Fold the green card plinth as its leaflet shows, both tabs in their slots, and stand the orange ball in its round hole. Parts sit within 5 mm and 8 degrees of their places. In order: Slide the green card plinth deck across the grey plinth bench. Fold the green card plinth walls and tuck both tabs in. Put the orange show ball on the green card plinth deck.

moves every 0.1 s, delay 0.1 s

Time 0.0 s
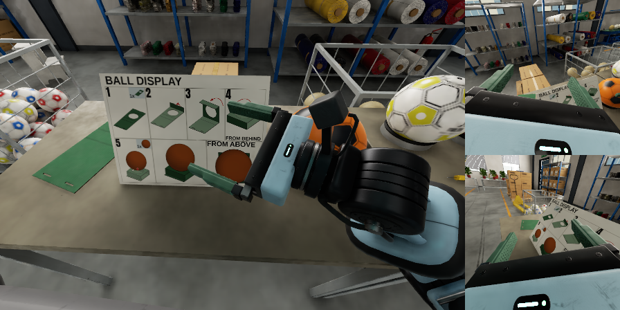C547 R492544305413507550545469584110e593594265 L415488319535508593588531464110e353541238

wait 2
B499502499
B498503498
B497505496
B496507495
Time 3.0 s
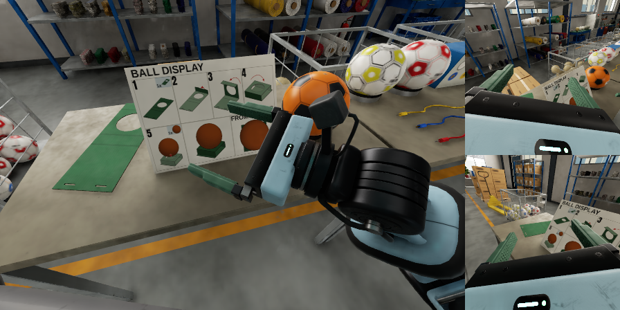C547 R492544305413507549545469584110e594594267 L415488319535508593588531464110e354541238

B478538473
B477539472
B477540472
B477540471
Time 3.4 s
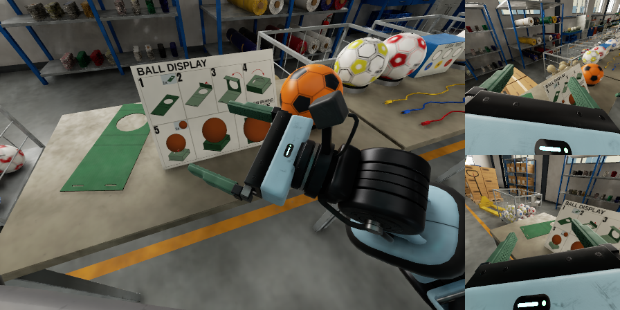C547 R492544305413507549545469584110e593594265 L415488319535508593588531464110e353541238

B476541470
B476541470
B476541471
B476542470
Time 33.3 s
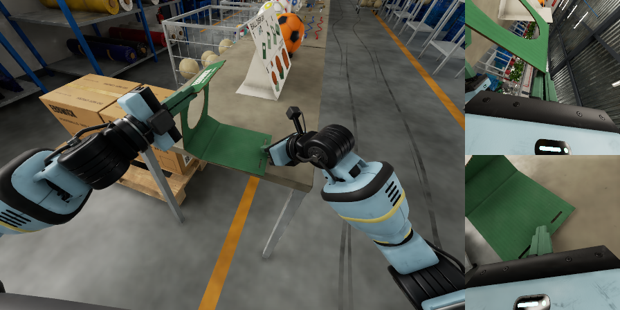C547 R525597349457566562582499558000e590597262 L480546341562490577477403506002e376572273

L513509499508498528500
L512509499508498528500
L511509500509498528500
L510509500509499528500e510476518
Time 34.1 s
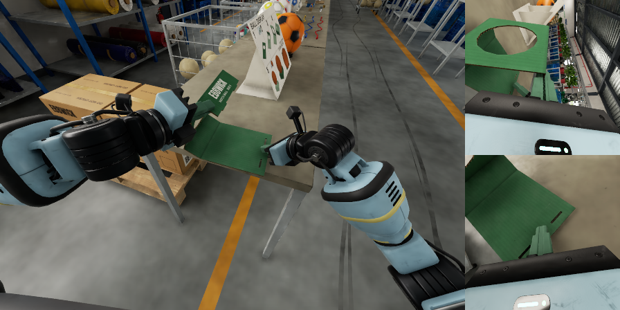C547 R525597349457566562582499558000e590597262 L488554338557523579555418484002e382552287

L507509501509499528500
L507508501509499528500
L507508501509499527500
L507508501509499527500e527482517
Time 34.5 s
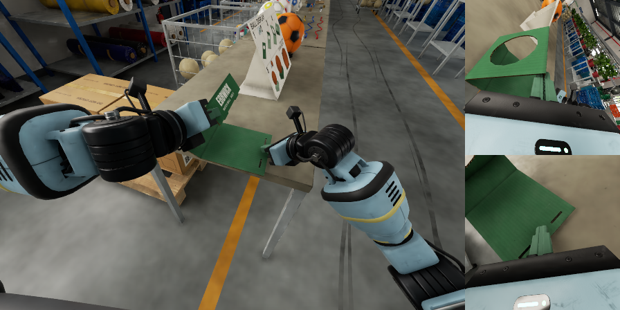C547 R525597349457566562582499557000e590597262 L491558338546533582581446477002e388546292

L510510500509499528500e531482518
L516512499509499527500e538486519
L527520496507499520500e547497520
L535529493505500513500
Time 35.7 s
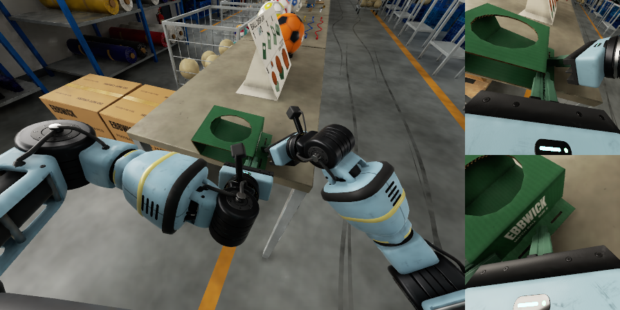C547 R525597349457566562582499557000e590598262 L514592331525538589596501472002e428556305

L504513503499500500500
L504515502
L504516502
hold
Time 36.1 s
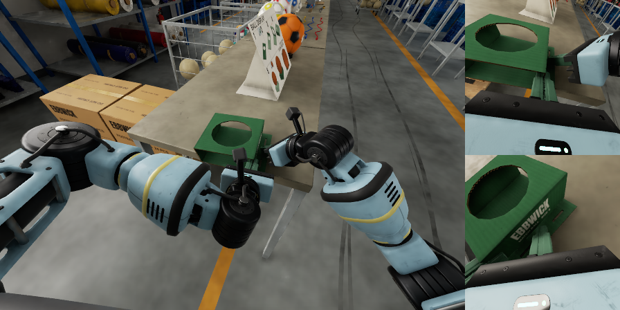C546 R525597349457566562582499558000e590598262 L514593332525537589596501473002e429556305

hold
R500503502 L504512502
R501499502 L504508502
R506497499
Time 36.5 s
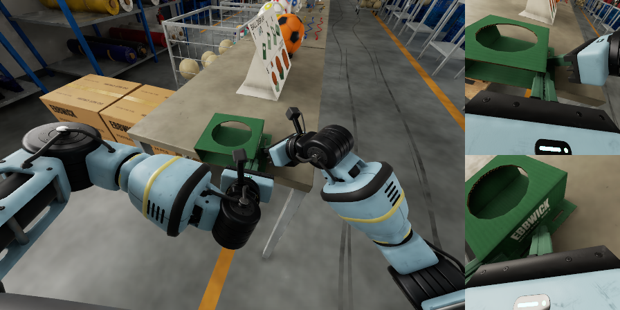C547 R525597349457567561582499558000e590597263 L514592331525536590596501473002e429556305

R512496496 L503507502
R513500493
R511505494 L502507499
R506508498 L505507499
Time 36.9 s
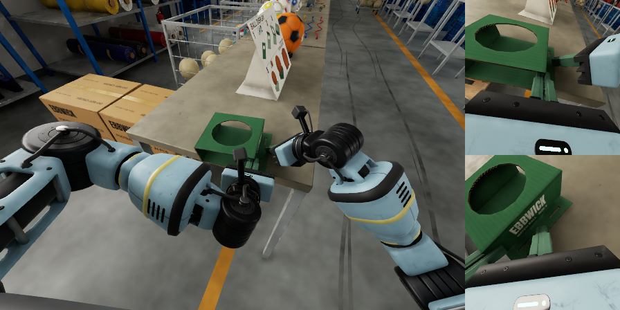C547 R529597346458567561582500558000e594597259 L515592332525537590596501473002e429556304

R501509500 L508507498
L511507496
R499506501 L514508495
L516508495
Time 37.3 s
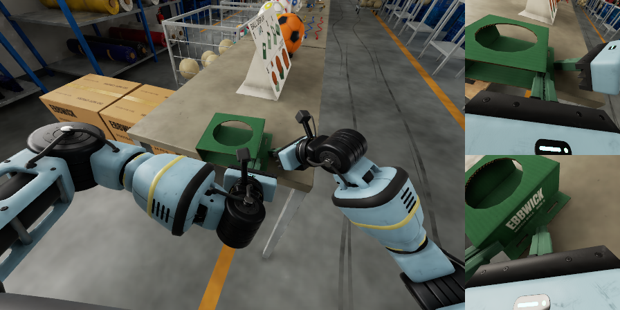C547 R530598346458567561582499558000e594598259 L517592331523537590597501474002e432556305

L516508495
L514508496
L512508496
L512508496
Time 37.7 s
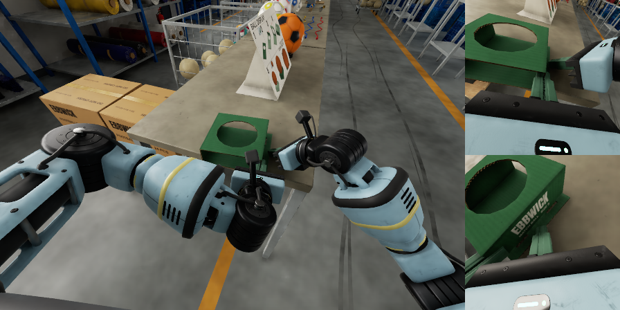C547 R530598346457567561582499558000e594598259 L520592331523537590597502475002e435557305

L512508496
L511506496
L512506496
L513506496
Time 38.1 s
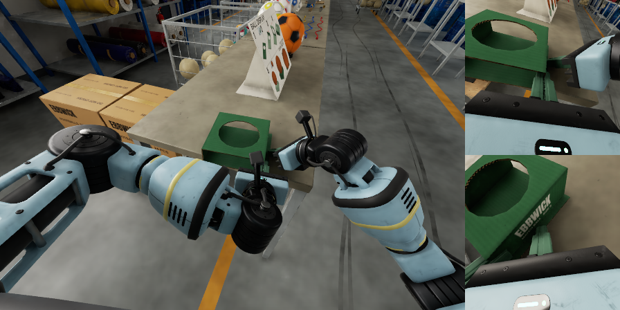C547 R530598346458567561582499558000e594598259 L521593330521537590597502476002e438558304

L514506496
L515507495
L516507495
hold
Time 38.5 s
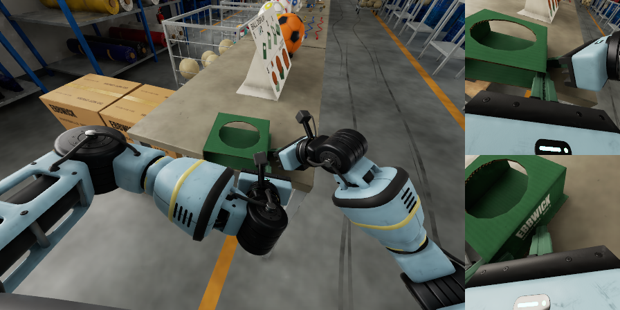C547 R530598346458567561582499558000e595598259 L522593330520537591597503478002e440558304

hold
hold
R500504500 L508505497
R503500499 L505503498
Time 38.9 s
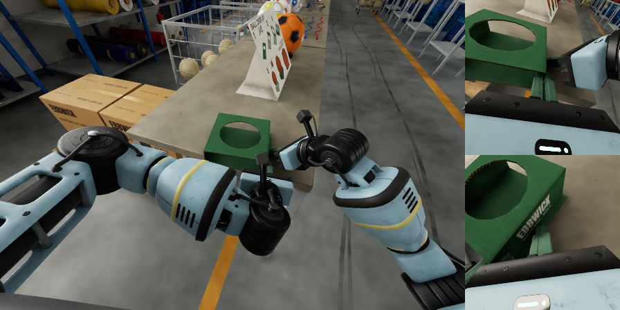C547 R531598346458567561582499557000e595598258 L523593330521537591597502477002e440558304

R507494498 L503500499
R509487498 L501496499
R509481498 L500491499
R507480498 L501488499
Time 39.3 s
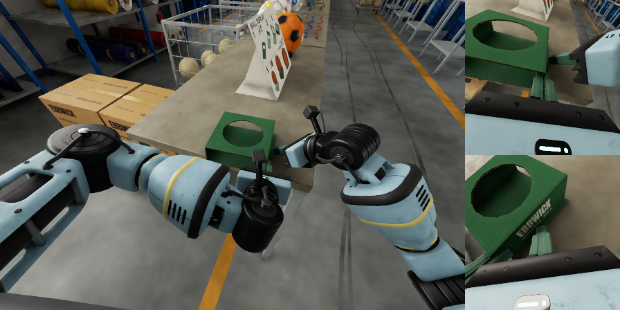C547 R534594345458567561582500558000e597596258 L523592329525539589596501472002e437557304

R505483499 L501489500
R503487500 L500491500
L500495500
R500498500
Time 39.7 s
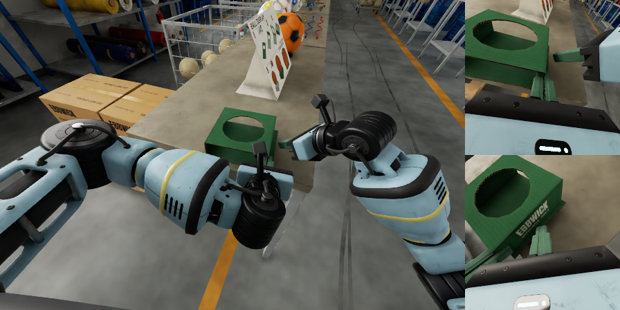C547 R536587344457567561582500558000e598593261 L523587329525539589596500472002e437554305

hold
hold
R513495503 L511501502
R527490507 L523502505
R534489508 L529502507
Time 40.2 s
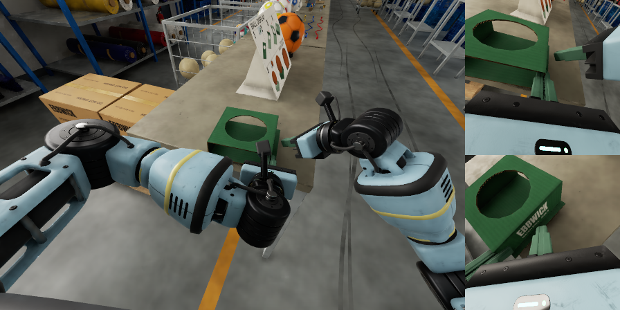C547 R541585346458567561582499558000e601591260 L528588330525539589596500473002e441555304

R533490508 L529502507e527500497
R531489508 L527502507e525498497
R530489508 L526504506
R525493507 L522508505
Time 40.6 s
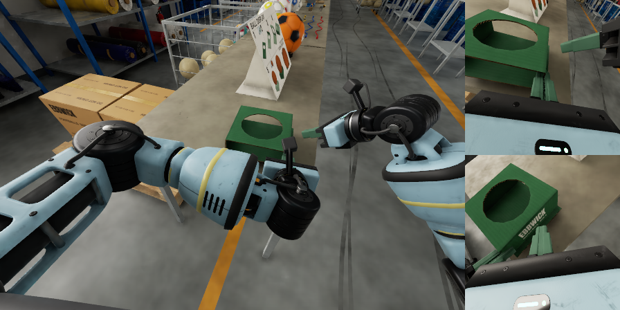C547 R553580348457567561582500558000e606588259 L538588333525539589596500473002e449555303

R518498505 L516511503
R509500502 L508510502
L502506501
R500500500 L500503500
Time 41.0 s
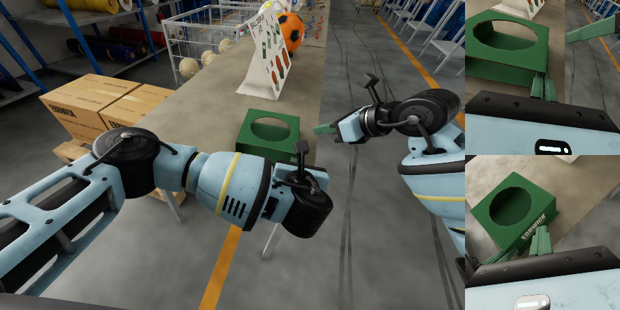C547 R560579350457567561582500558000e609585259 L544592335525539589596500473002e456557301

hold
hold
hold
L500501500500500500522
hold
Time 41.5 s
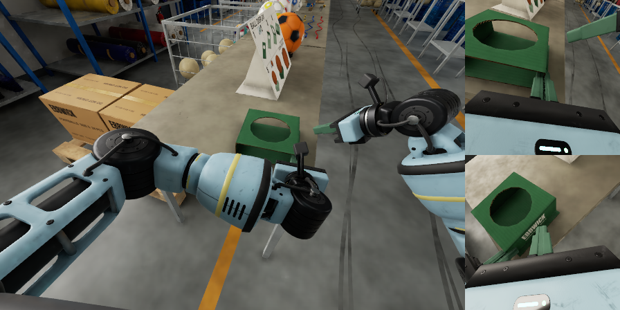C547 R560579350457567561582500558000e609585259 L544593335525538589596500472002e456557301

hold
hold
R500497498502500499500 L499498496
R501492494506501498500 L497495490
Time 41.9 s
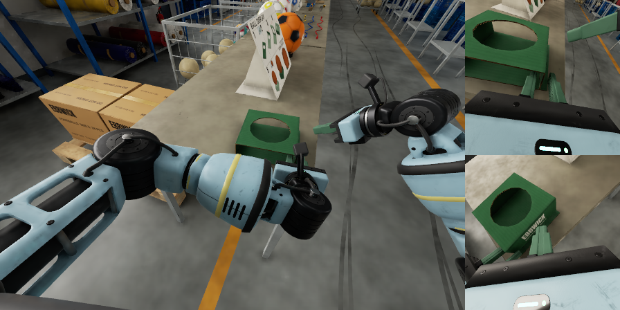C547 R560579350458567561582499558000e609585258 L544593334525538589596500472024e456557301

R502485490511501498500 L495493483
R502480487515500498500e507508483 L493491479
R501476485516498498500 L487484479500504496500
R499474483516496498500 L476473482501512489500
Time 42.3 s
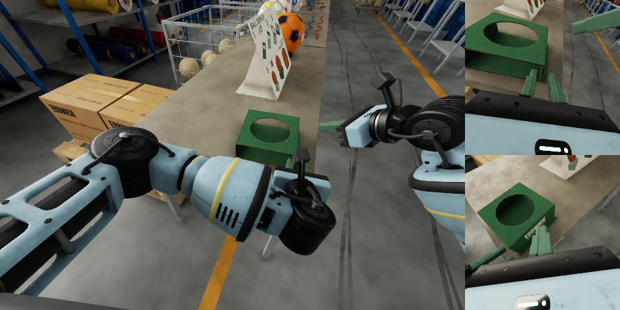C547 R560572346460557572582486556000e612587254 L542590327527538589596499471024e455557302

R497472481515494498540 L466465485503519483500
R496472481513492499540 L461459487505523479500
R495472481510490499540 L461457489507526478540
R494471480508488499540 L461456489508527479540
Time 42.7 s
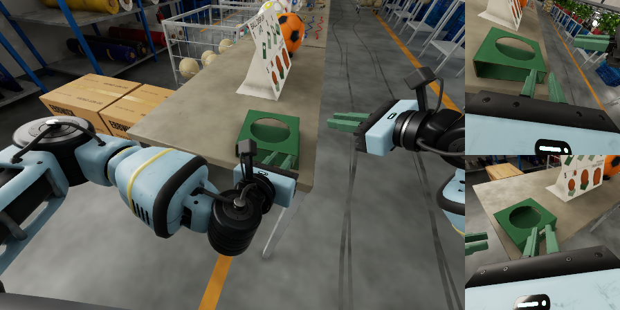C547 R559559336452541578574471561028e618587246 L525572320563519575577476441028e418552303

R493472481505487499540 L462459489508527481540e411489469
R493476483502487499540 L465462490507527485540e424489463
R493479485500487499540 L468466491507526489540
R494482488499489499527 L473473493506522494527
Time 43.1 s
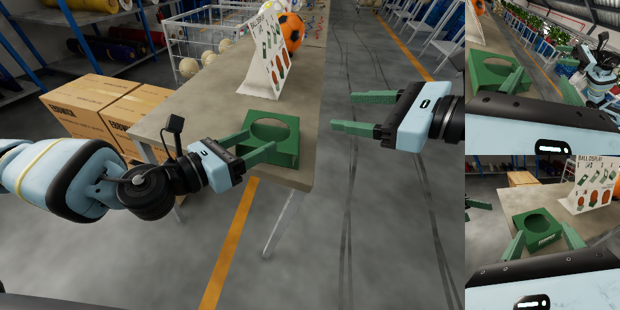C547 R556548329440538571563467571078e621583246 L512556316586497550547469417078e391548293

R495486491499492498500 L479481495505517499500
R496488492498494498500 L482482496505515500500
R496489492498494499500 L483482496504515500500
R494487491497493498500 L479481497505516504500
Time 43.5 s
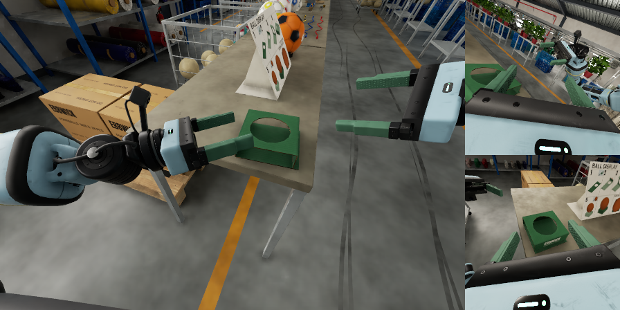C547 R554542325433541562553468578098e622578250 L503547314596491526523474406098e376552281

R492482488495491497500 L473476498507518511500
R490478486493491496500 L469471497509519517500e492483495
R489475485491492494500 L468469498510515524500e497470502
R488475485490493493500 L471471501510509530500e501458507
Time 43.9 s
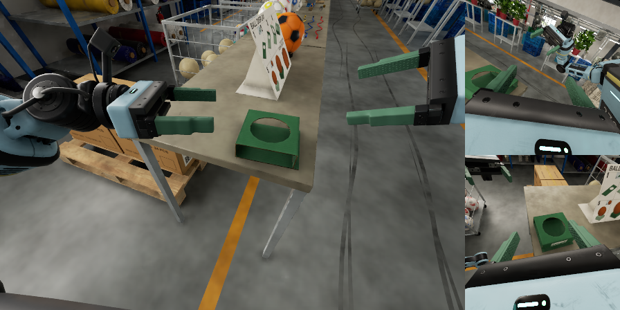C547 R550534320428549550542472587098e621570257 L491537313600509501502486401098e372552275

R488474485490496492500 L473472504510501533500
R489474486490500491500 L476473506509494533500
R489474487491504490500 L479473507509488531500
R489475489492507491500e491455515 L482473508509485528500
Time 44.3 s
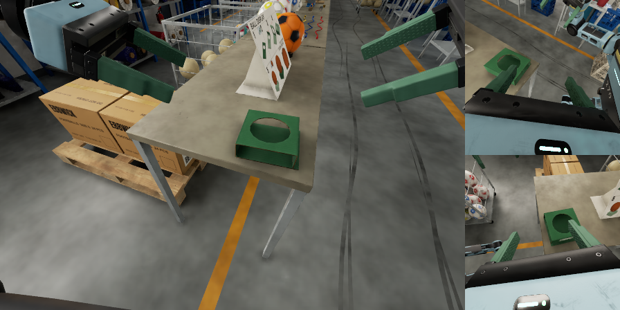C547 R545522313435566539536482591098e616550270 L479523316582557509509504400098e374528279

R492481492494507493500e498459505 L486477507507485522500
R495488495496506495500e502469499 L491482505504488515500
R498494498498504497500 L496490502502494508500
hold
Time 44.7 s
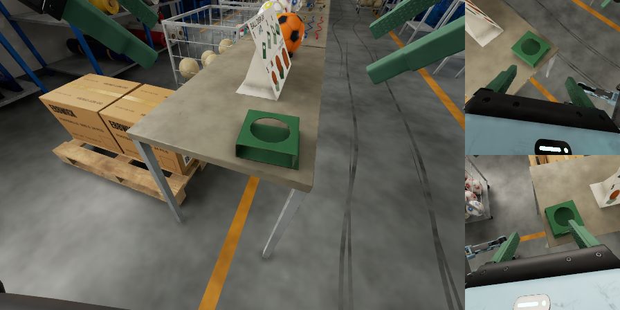C547 R542516311444573539542485589098e616537271 L474515318564573526523515404098e378517280

hold
hold
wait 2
L501501500
hold
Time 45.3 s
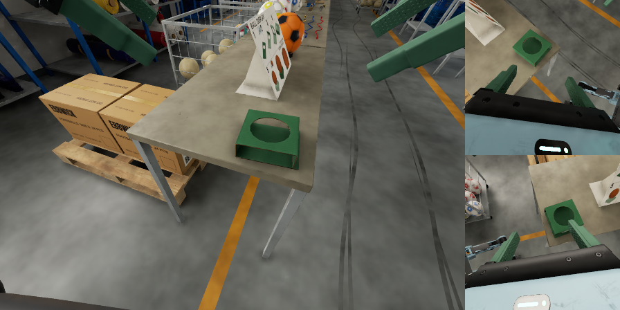C547 R542515311444573539543485589098e616536271 L474515318563573526523515404098e379516280

L501501500
hold
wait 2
B500499500
B501497500
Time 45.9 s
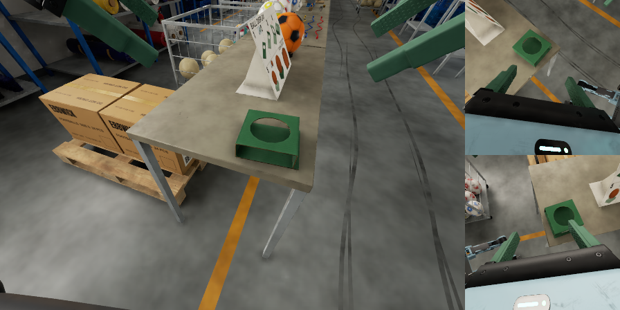C547 R542515311444573539543485589098e616536271 L475515318563573526522515404098e379516280

B503493501
B505490501
B506487501
B506483502
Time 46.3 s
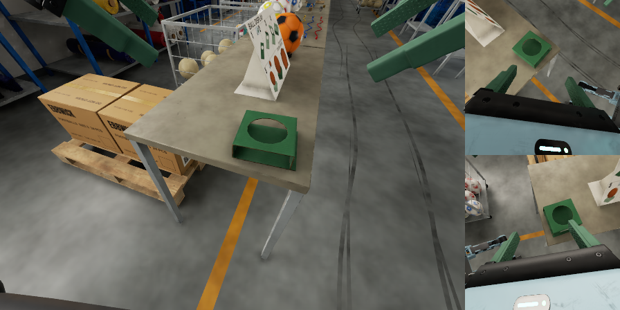C547 R542515311445573539543485589098e616536271 L475515318563573526522515404098e379516280

B507480502
B509478502
B510475502
B511472503
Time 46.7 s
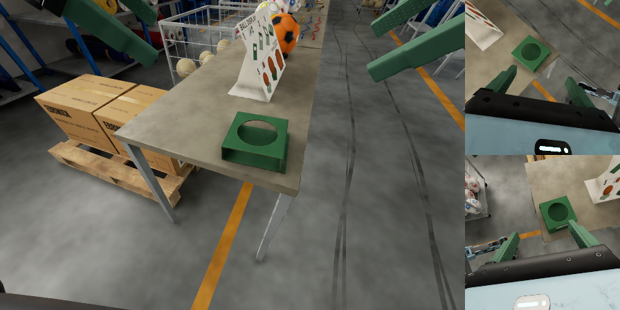C547 R542515311445573539543485589098e614536271 L475515318563573526522515404098e378516280

B512470504
B513468504
B514466503
B515465503
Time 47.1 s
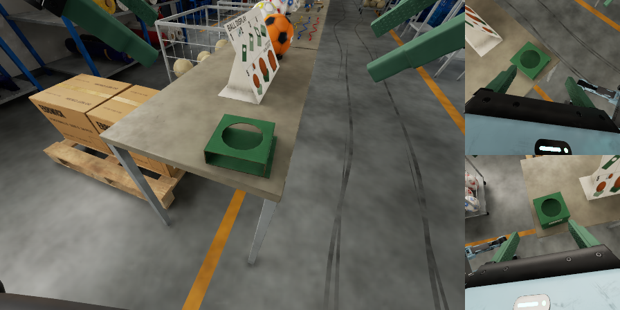C547 R542515311445573539543485589098e614536271 L475515318563573526522515404098e377516279

B515463504
B515462504
B515461504
B516461504
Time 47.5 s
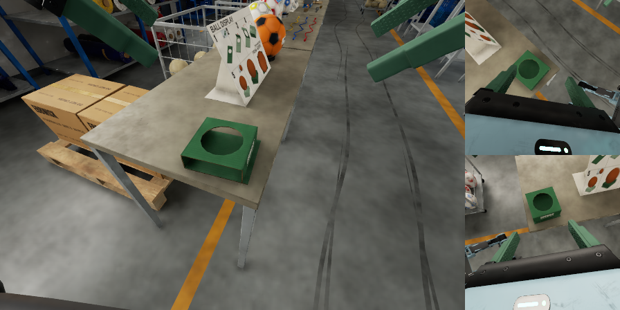C547 R542515311445573539543485589098e616536271 L475515318563573526522515404098e379516280

B516461504
B516460504
B516460504
B516461504
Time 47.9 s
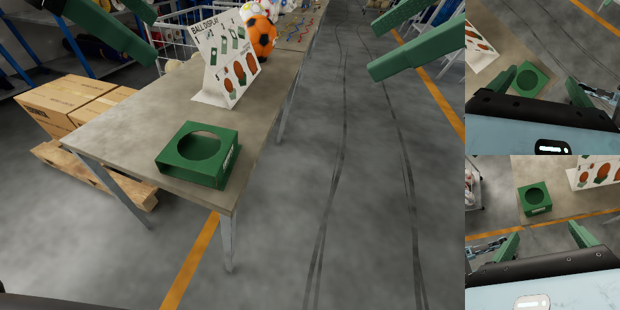C547 R542515311445573539543485589098e613536270 L475515318563573526522515404098e377516279

B515462504
B515464504
B514465504
B514466503
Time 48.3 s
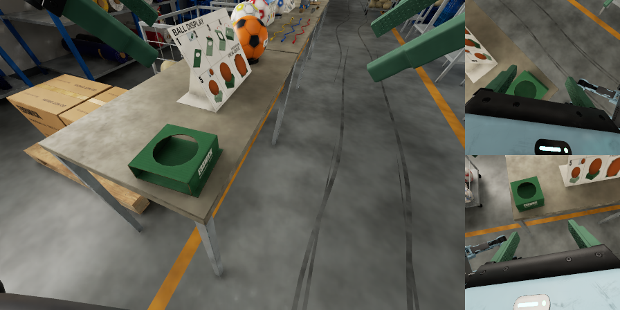C547 R542515311444573539543485589098e614536270 L475515318563573526522515404098e377516279

B513468503
B512471503
B510474503
B509476503
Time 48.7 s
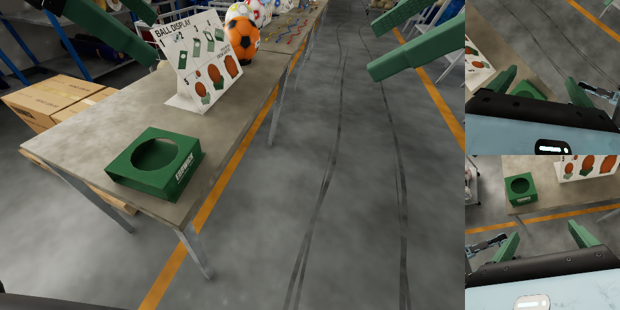C547 R542515311444573539543485589098e614536271 L475515318563573526522515404098e377516279

B509478502
B508481502
B507484502
B505487501
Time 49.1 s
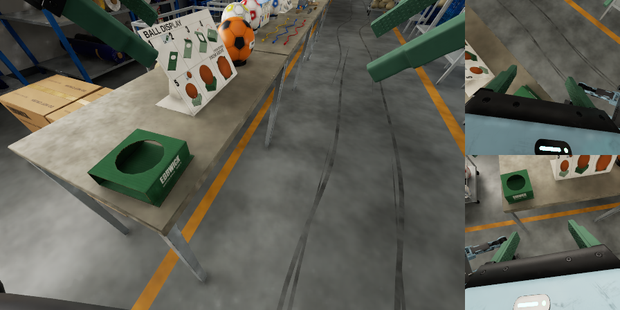C547 R542515311444573539543485589098e614536271 L475515318563573526522515404098e378516279

B503491501
B502494501
hold
B503498500
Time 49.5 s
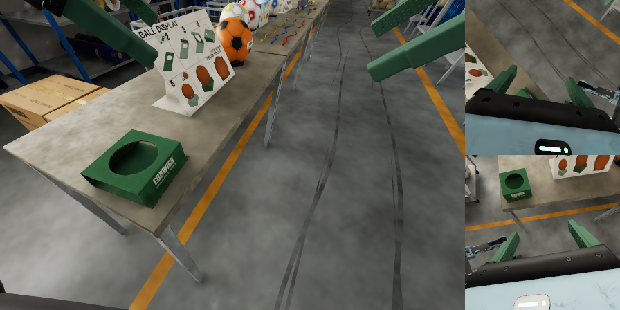C547 R542515311444573539543485589098e615536271 L475515318563573526522515404098e379516280

B508496500
B514492500
B521488499
B527484499
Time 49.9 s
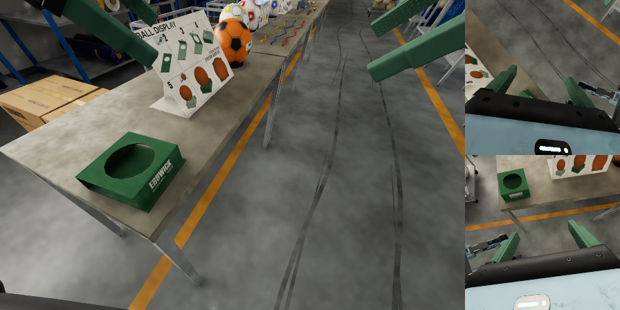C547 R542515311445573539543485589098e615536270 L475515318563573526522515404098e378516279

B533481500
B538479500
B543476500
B547473500
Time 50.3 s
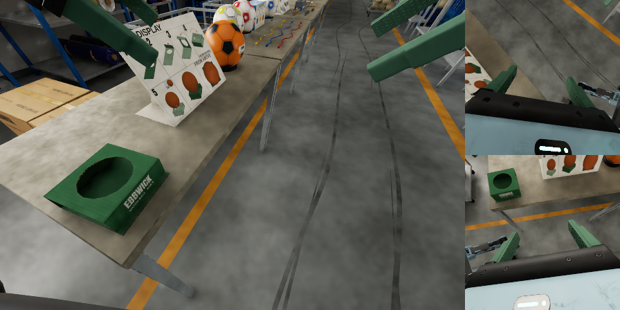C547 R542515311445573539543485589098e616536271 L475515318563573526523515404098e379516280

B552471500
B555469499
B558467499
B560466500
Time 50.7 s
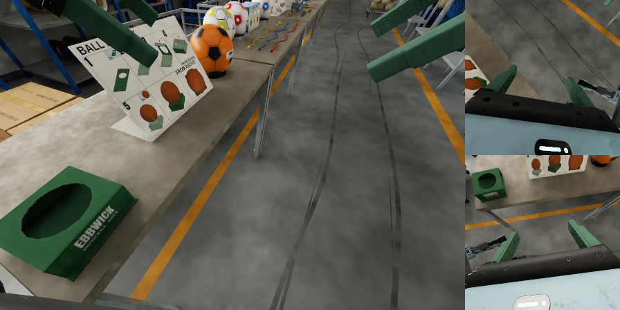C547 R542515311445573539543485589098e616536271 L475515318563573526523515404098e379516280

B562465500
B563465500
B564465500
B563465500
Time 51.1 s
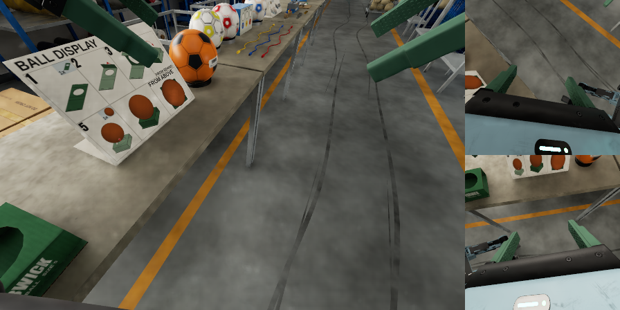C547 R542515311445573539543485589098e616536271 L475515318563573526523515404098e379516280

B562465499
B560466499
B558467499
B555469500
